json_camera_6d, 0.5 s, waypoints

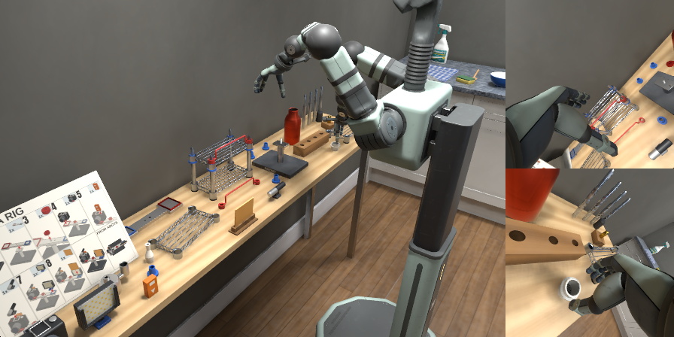R 389 -148 2007, -1 87 49, 11 -49 87, 54, tips 12 6 104, 18 73 106, 3 73 105, -10 73 102. L 66 -269 1530, -1 87 48, 79 30 -53, 81, tips 13 10 103, 18 -89 104, 3 -89 105, -11 -90 102. Base. Camera 914, 1 -87 -49
{"right": {"position": [0.389, -0.148, 2.007], "rotation": [-0.994, -0.062, 0.086, 0.105, -0.486, 0.867], "gripper": 0.054, "thumb": [0.012, 0.006, 0.104], "index": [0.018, 0.073, 0.106], "middle": [0.003, 0.073, 0.105], "ring": [-0.010, 0.073, 0.102]}, "left": {"position": [0.066, -0.269, 1.530], "rotation": [0.610, -0.381, 0.695, 0.792, 0.300, -0.531], "gripper": 0.081, "thumb": [0.013, 0.010, 0.103], "index": [0.018, -0.089, 0.104], "middle": [0.003, -0.089, 0.105], "ring": [-0.011, -0.090, 0.102]}, "base": [0.000, 0.000, 0.000]}

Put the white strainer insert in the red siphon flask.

{"right": {"position": [0.385, -0.126, 2.022], "rotation": [-0.975, -0.123, 0.187, 0.224, -0.482, 0.847], "gripper": 0.054, "thumb": [0.012, 0.006, 0.104], "index": [0.018, 0.072, 0.105], "middle": [0.003, 0.073, 0.105], "ring": [-0.010, 0.073, 0.102]}, "left": {"position": [0.066, -0.269, 1.531], "rotation": [0.610, -0.379, 0.695, 0.792, 0.299, -0.532], "gripper": 0.081, "thumb": [0.013, 0.010, 0.103], "index": [0.018, -0.089, 0.104], "middle": [0.003, -0.089, 0.105], "ring": [-0.011, -0.090, 0.102]}, "base": [0.000, 0.000, 0.000]}
